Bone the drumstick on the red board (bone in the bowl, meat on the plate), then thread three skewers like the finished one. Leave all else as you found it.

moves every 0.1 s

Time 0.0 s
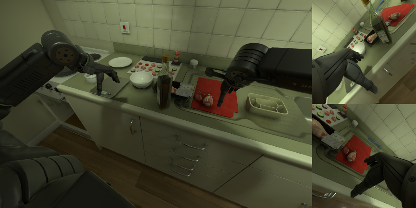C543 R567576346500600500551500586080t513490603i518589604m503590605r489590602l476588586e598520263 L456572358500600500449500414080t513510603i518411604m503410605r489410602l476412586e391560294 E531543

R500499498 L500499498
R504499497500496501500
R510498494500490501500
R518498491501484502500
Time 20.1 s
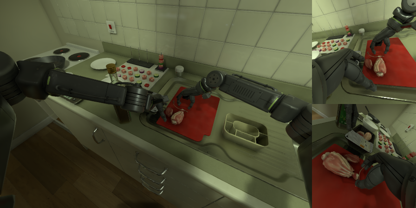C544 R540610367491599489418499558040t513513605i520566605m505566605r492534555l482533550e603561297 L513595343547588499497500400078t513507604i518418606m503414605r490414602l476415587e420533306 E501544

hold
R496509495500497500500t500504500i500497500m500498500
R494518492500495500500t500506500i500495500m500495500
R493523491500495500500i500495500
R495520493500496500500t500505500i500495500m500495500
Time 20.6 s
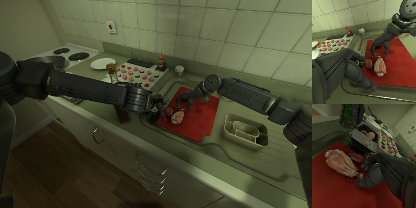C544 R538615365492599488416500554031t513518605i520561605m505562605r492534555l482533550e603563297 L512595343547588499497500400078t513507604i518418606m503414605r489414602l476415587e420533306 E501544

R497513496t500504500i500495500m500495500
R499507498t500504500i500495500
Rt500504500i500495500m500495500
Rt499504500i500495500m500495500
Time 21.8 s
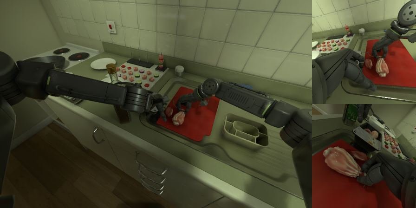C544 R538619364492599488415499552012t513524605i521545606m505552605r492534555l482533550e602565297 L513595343547588499497500400078t513507604i518418606m503414605r490414602l476415587e420533306 E501544

R502500497499503500500t501510498i498494498m500497499l500500499
R504500496498506501500t502520494i496491496m499493497r500500498l500500498
R508499494496511503500t503529489i495487494m499489495l501500498
R512499492494514505500t504530488i496486494m499489495r500500497l501500498
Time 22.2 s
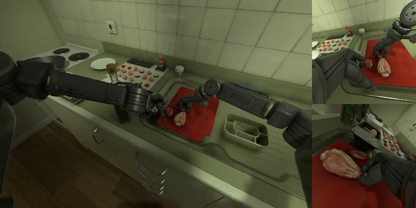C544 R539619363490599486418500558008t511525605i518543606m505549604r492534554l482533549e604565296 L513595343547588499497500400078t513507604i518418606m503414605r489414602l476415587e420533306 E501544

R514498491493517506500i498486493l501501498
R515498490493519506500m500491496r500500498 L501500499
R514498489494520506500i499485493m500490496r500500498l500500498 L508501498
R514498488494520507500r500500498l500500498e518495483 L518502496
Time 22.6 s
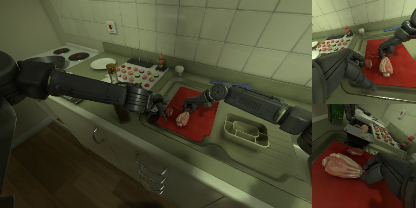C544 R544618360480596482433500574000t512535602i517542605m505542601r492534552l482534547e610565291 L513595343547588499497500400078t513507604i518418606m503414605r489414602l476415587e421533306 E501544

R514498488494519508500r500500498 L529503494
R514498488495519508500r500500498l500500498 L536504493e534501512
R514499487495519508500r500501498 L540504492
R513499486496519508500l500501498 L541504492
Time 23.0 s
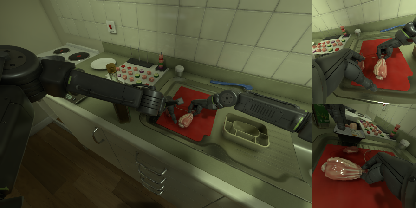C544 R548618357468593482450500587000t512536602i519542605m505542602r492534549l482534545e616563284 L523596342547588499497500400078t513507604i518418606m503414605r490414602l476415587e432533310 E501544

R512499486496519509500r500501498 L538506494
R511500486496519509500t504519491 L535508496
R510500486497519509500r500501499 L529509500e531510506
R509500485497519508500 L523511502e526508504
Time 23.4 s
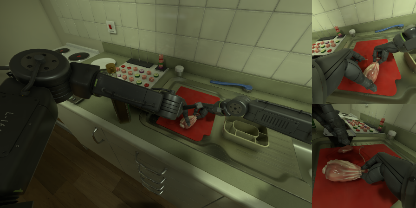C544 R552618352453587488474500597000t512536602i519542605m505542602r492535547l482535543e622562276 L537599340547588498497500400078t513507604i518418606m503414605r490414602l476415587e444537313 E501544

R507499486498517508500m500495498 L517511504
R505499487499515507500 L513510504
R503499492499510505500 L507506503
Rt503519490i496485493 L503502501
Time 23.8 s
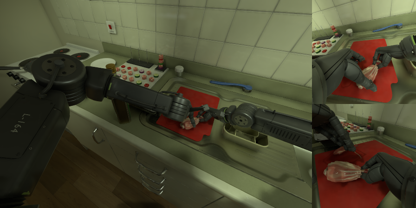C544 R554618349444583496493500600000t512537602i519541605m506542602r492536547l482535543e625562270 L543603342547588498497500400078t513507604i518418606m503414605r490414602l476415587e450539314 E501544

R499499498
hold
Rt504520490
hold
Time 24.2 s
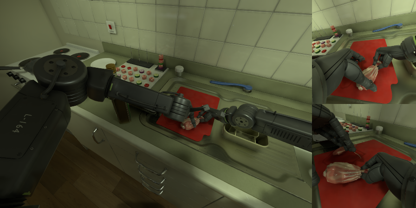C544 R555618348444583496494501600000t512536602i520541605m506542602r492536547l482535543e625562269 L543603342547588499497500400078t513507604i518418606m503414605r489414602l476415587e450539314 E501544

hold
hold
L498499499
hold
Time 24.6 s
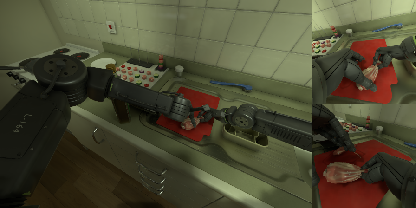C544 R555618348444583496494501600000t512536602i520541605m506542602r492536547l482535543e625562269 L543603342547588499497500400078t513507604i518418606m503414605r490414602l476415587e450539314 E501544

hold
hold
Rt503518492i495487494m499496498 L504509501500497500500t500497500i500497499m500502500r500503500l500499500
Rt503515494i496488495m499497499 L509519503500493500500t500495500i500499499m500504500r500505500l500501501
